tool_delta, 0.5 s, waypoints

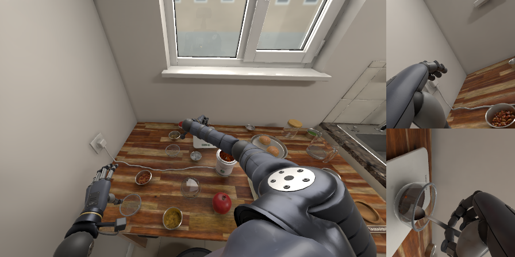R 106 569 667, 81 56 15, -18 0 98, 0, tips 18 35 107, 19 54 108, 7 44 66, -10 42 58, -21 41 53. L -302 508 247, -2 76 65, 24 64 -73, 96, tips 15 23 117, 21 -117 117, 4 -117 118, -13 -118 115, -27 -112 97. Base. Head -37 41. Camera 682, 0 66 75, 100 0 0

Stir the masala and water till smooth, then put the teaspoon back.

R485533529500504500500t499504497i500496498m500500500r500501500l501500500 L500500500t499500500i500499499m500500500l499498498 B500500500
